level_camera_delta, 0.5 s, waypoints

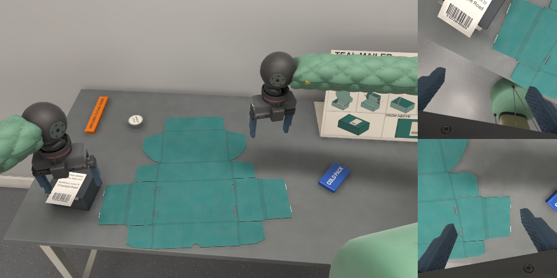R 163 729 714, 1 100 0, 98 -1 18, 87. L -347 722 526, 0 100 -2, 98 0 18, 110. Base. Camera 933, -1 73 68, 100 1 0

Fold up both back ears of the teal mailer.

R495570508500508500414 L535558593495507499419 B500500500
